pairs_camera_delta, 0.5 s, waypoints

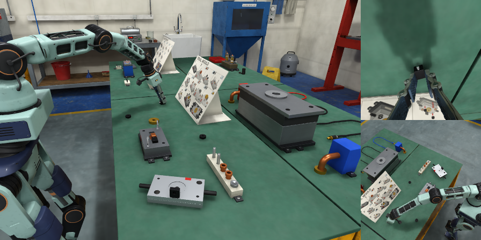R -109 -128 1469, 33 73 60, -55 -37 75, 23. Base. Camera 552, 0 -90 -43

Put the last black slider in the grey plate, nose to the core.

position x=-29 y=-14 z=-35 rotation rx=+0.0 ry=-1.8 rz=-0.9 grip=-23 | base forward=+0 left=+0 turn_left=+0.0
